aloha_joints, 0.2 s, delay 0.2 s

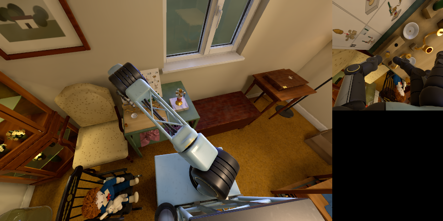R joints -42 66 -17 63 19 56 152, 777 467 897, -2 -2 -100, -63 -78 3, 28, tips 0 -27 176, 30 124 157, 0 25 178, -30 119 162. Torso joints 599. Base. Head -7 54. Camera 12 195 1740, 58 -7 -81, -13 -99 0
[-0.730, 1.144, -0.302, 1.092, 0.324, 0.977, 2.660, 0.18, 0.000, -0.027, 0.176, 0.030, 0.124, 0.157, 0.000, 0.025, 0.178, -0.030, 0.119, 0.162, 0.599, 0.000, 0.000, 0.000, -0.128, 0.951]

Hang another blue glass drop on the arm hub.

[-0.728, 1.164, -0.299, 1.094, 0.328, 0.954, 2.656, 0.15, 0.000, -0.023, 0.176, 0.030, 0.125, 0.157, 0.000, 0.021, 0.178, -0.030, 0.124, 0.156, 0.599, 0.000, 0.000, 0.000, -0.128, 0.951]
